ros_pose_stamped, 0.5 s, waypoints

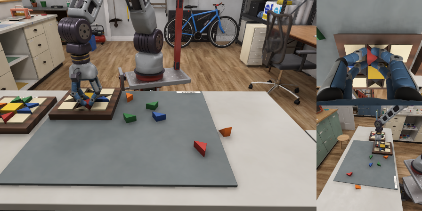R 669 -317 65, 0 0 -100, -24 -97 0, 7, tips 19 -11 146, 18 12 146, -18 11 146, -18 -12 146. Camera 1404 -242 443, -83 22 -50, 26 97 0
pose: {position: {x: 0.6690, y: -0.3174, z: 0.0654}, orientation: {x: -0.992, y: 0.123, z: 0.002, w: 0.001}}
gripper: {position: 0.0065}
thumb: {thumb_x: 0.0189, thumb_y: -0.0108, thumb_z: 0.1461}
index: {index_x: 0.0184, index_y: 0.0118, index_z: 0.1460}
middle: {middle_x: -0.0184, middle_y: 0.0106, middle_z: 0.1463}
ring: {ring_x: -0.0184, ring_y: -0.0115, ring_z: 0.1459}

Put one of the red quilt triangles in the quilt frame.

pose: {position: {x: 0.6684, y: -0.3189, z: 0.0570}, orientation: {x: -0.992, y: 0.123, z: 0.001, w: 0.001}}
gripper: {position: 0.0000}
thumb: {thumb_x: 0.0189, thumb_y: -0.0035, thumb_z: 0.1432}
index: {index_x: 0.0184, index_y: 0.0014, index_z: 0.1416}
middle: {middle_x: -0.0184, middle_y: 0.0000, middle_z: 0.1417}
ring: {ring_x: -0.0184, ring_y: -0.0011, ring_z: 0.1413}
